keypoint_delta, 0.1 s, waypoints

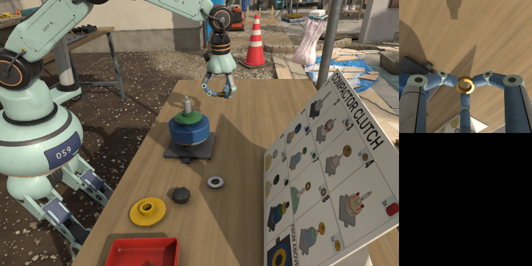R 55 377 849, 2 100 0, 100 -2 0, 29, tips 0 -23 131, 19 11 132, -19 10 132. Base. Camera 480, -3 52 85, 100 6 0

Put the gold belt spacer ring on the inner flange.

R486429481513500501483501497t500503498i494497497m506497497 B501500500
